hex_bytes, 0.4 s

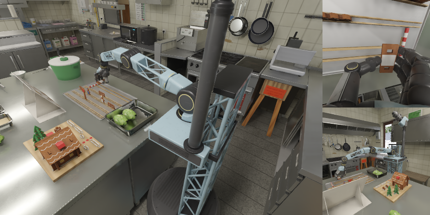R -542 722 1446, -21 96 17, -75 -27 60, 38, tips 0 3 168, 30 64 179, 0 64 178, -30 63 179. Base. Camera 794, 2 57 82, 100 -3 0

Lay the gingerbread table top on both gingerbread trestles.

A1A7CE4D180B85968BD9D800800800800800800800800800800800800800800800
